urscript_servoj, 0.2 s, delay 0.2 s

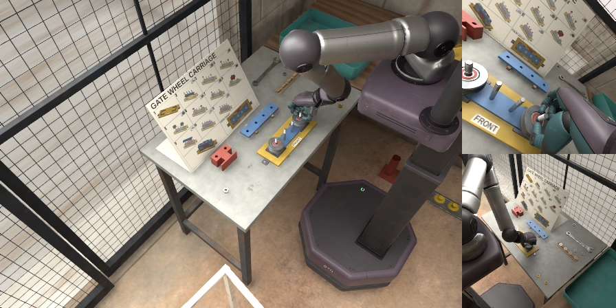R joints -51 86 -23 127 8 -56 48, 360 71 847, 1 0 -100, 100 0 1, 9, tips 17 30 108, 17 64 110, 7 44 74, -10 40 66, -21 39 59. Torso joints 887. Base. Camera -75 898 1883, 42 -42 -81, -76 -65 -6
servoj([-0.8925, 1.5055, -0.3977, 2.2105, 0.1477, -0.9846, 0.8408])
rq_move(231)
set_thumb([0.017, 0.030, 0.108])
set_index([0.017, 0.064, 0.110])
set_middle([0.007, 0.044, 0.074])
set_ring([-0.010, 0.040, 0.066])
set_little([-0.021, 0.039, 0.059])
set_torso([0.887])
set_base([0.000, 0.000, 0.0000])

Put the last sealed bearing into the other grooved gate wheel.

servoj([-0.8361, 1.4971, -0.4831, 2.3033, -0.0392, -1.1431, 0.8132])
rq_move(202)
set_thumb([0.017, 0.024, 0.107])
set_index([0.017, 0.071, 0.108])
set_base([0.000, 0.000, -0.0003])
